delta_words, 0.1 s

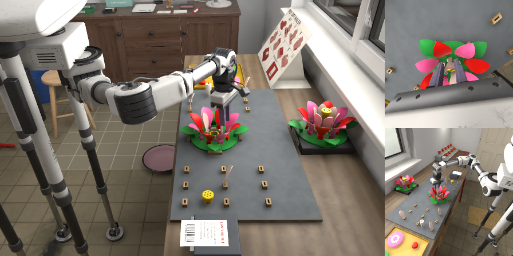R 95 627 943, 5 100 -4, -52 -1 -86, 25. Base. Camera 733, -2 57 82, 100 3 0

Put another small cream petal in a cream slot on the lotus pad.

R down 7 close 4 B500500500
